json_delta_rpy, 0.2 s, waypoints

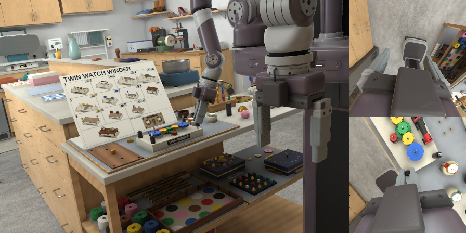R 119 -401 73, 34 -14 -93, -39 -92 0, 14. L 405 175 195, 0 0 -100, 0 -100 0, 94. Base. Camera 842 469 401, -56 -79 -26, -79 60 -10

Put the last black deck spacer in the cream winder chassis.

{"right": {"position": {"x": 0.5, "y": -0.6, "z": -9.2}, "rotation": {"roll": -0.1, "pitch": 0.1, "yaw": -0.1}, "grip": 0.00}}
